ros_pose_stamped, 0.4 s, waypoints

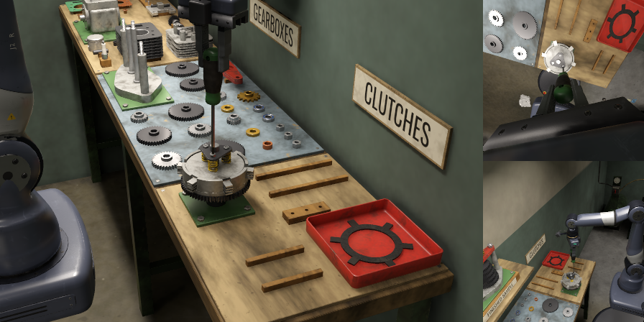R 435 78 311, -1 -1 -100, 56 -83 0, 31. Base. Camera 83 -880 715, 33 79 -51, 92 -39 0
pose: {position: {x: 0.4347, y: 0.0784, z: 0.3114}, orientation: {x: 0.957, y: 0.291, z: -0.005, w: 0.004}}
gripper: {position: 0.0310}
base: {forward: 0.0000, left: 0.0000, turn_left: 0.000}

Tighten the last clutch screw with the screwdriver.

pose: {position: {x: 0.4336, y: 0.0820, z: 0.3114}, orientation: {x: 0.717, y: 0.697, z: -0.007, w: 0.001}}
gripper: {position: 0.0213}
